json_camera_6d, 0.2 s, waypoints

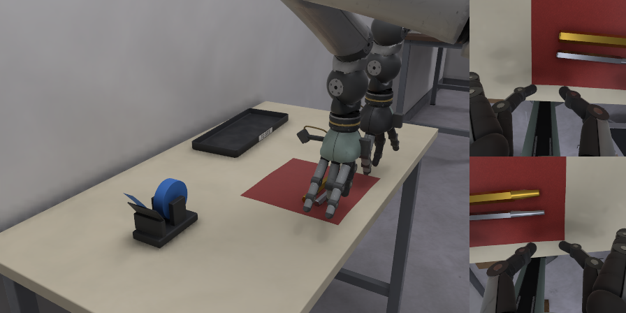R 323 16 1125, 1 92 40, 58 -33 75, 36, tips 0 -28 145, 23 103 129, 0 26 147, -23 103 129. L 216 79 985, 2 92 38, 57 -33 76, 36, tips 0 28 145, 23 -103 129, 0 -26 146, -23 -102 129. Base. Camera 510, -2 -92 -39
{"right": {"position": [0.323, 0.016, 1.125], "rotation": [-0.817, -0.218, 0.534, 0.576, -0.332, 0.747], "gripper": 0.036, "thumb": [0.000, -0.028, 0.145], "index": [0.023, 0.103, 0.129], "middle": [0.000, 0.026, 0.147], "ring": [-0.023, 0.103, 0.129]}, "left": {"position": [0.216, 0.079, 0.985], "rotation": [-0.823, -0.201, 0.532, 0.568, -0.326, 0.755], "gripper": 0.036, "thumb": [0.000, 0.028, 0.145], "index": [0.023, -0.103, 0.129], "middle": [0.000, -0.026, 0.146], "ring": [-0.023, -0.102, 0.129]}, "base": [0.000, 0.000, 0.000]}

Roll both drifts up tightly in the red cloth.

{"right": {"position": [0.325, 0.044, 1.135], "rotation": [-0.817, -0.219, 0.534, 0.577, -0.331, 0.747], "gripper": 0.036, "thumb": [0.000, -0.028, 0.145], "index": [0.023, 0.103, 0.129], "middle": [0.000, 0.026, 0.147], "ring": [-0.023, 0.102, 0.129]}, "left": {"position": [0.221, 0.105, 0.997], "rotation": [-0.822, -0.203, 0.532, 0.569, -0.327, 0.754], "gripper": 0.037, "thumb": [0.000, 0.028, 0.144], "index": [0.023, -0.102, 0.129], "middle": [0.000, -0.025, 0.147], "ring": [-0.023, -0.102, 0.129]}, "base": [0.000, 0.000, 0.001]}
